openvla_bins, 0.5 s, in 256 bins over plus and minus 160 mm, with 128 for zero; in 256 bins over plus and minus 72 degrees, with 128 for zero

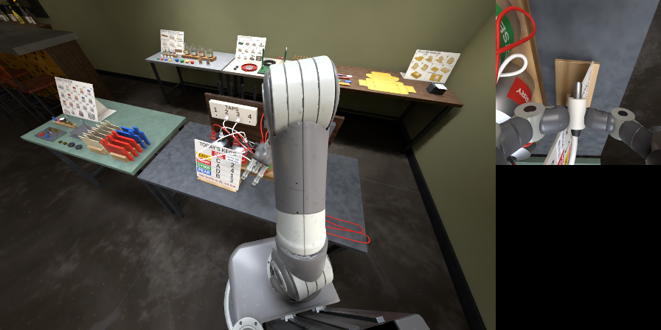R 36 7 864, -36 50 79, -33 72 -61, 11, tips 0 -20 157, 30 95 177, 0 14 159, -30 94 176. Base. Camera 1669, 0 -64 -77

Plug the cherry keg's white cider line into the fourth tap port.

157 59 112 147 123 175 0 128 128 128 128 128 128 128 128 128 128 128 128 128 128 128
